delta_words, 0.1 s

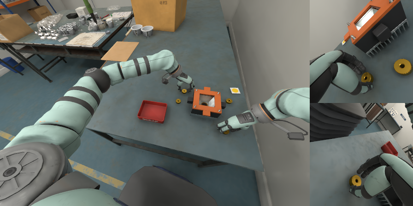R 252 444 143, -1 100 -1, -100 0 1, 30, tips 12 19 104, 18 61 105, 3 61 105. L 114 444 374, 1 100 -1, -99 1 14, 29, tips 13 -20 104, 18 -61 105, 3 -62 105. Base. Camera 465, -9 82 56, 99 11 0

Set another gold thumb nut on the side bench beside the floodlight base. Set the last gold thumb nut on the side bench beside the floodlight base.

R up 25 away 1 tipnear 1 cw 10 tipleft 2 open 12t500494500i500505500m500504500 L up 22 near 2 tipnear 2 ccw 9 tipright 1 open 11t500506500i500496500m500497500 B500500500
